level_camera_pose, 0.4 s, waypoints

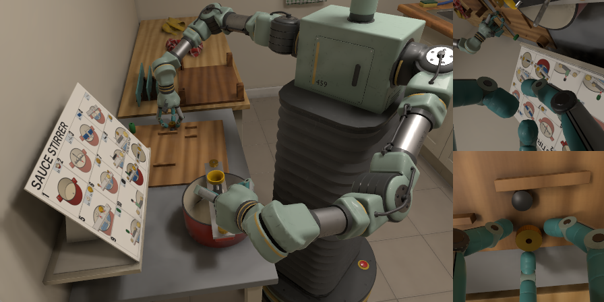R -255 762 1169, 0 100 -1, -86 0 51, 38, tips 0 -27 146, 24 13 147, -24 13 146. L -41 532 511, -43 47 77, -1 85 -52, 9, tips 0 0 147, 16 -10 108, -16 -10 108. Base. Camera 788, -2 62 79, 100 3 0
R436690542500600499414500551038t500500500i500500500m500500500 L490633378457547577499585448009t500500500i500500500m500500500 B500500500

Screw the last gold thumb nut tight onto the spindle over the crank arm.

R436690542500600500414500551027t500506500i494497500m504498500 L490633378457547577499585448011 B501500500
